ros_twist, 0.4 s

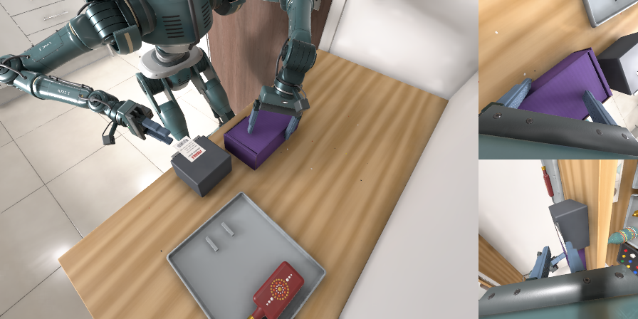R 414 -291 92, 91 37 -16, -19 3 -98, 30. L 573 -54 70, 3 -34 -94, -64 -73 25, 101. Base. Camera 836 -390 545, -43 36 -83, 65 76 -1

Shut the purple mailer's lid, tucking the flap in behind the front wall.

right_twist: {linear: {x: -0.007, y: 0.020, z: -0.032}, angular: {x: -0.09, y: -0.05, z: 0.04}}
right_gripper: {position: 0.030}
left_twist: {linear: {x: 0.000, y: 0.000, z: 0.000}, angular: {x: 0.00, y: 0.00, z: 0.00}}
left_gripper: {position: 0.100}
cmd_vel: {linear: {x: 0.000, y: 0.000}, angular: {z: 0.000}}
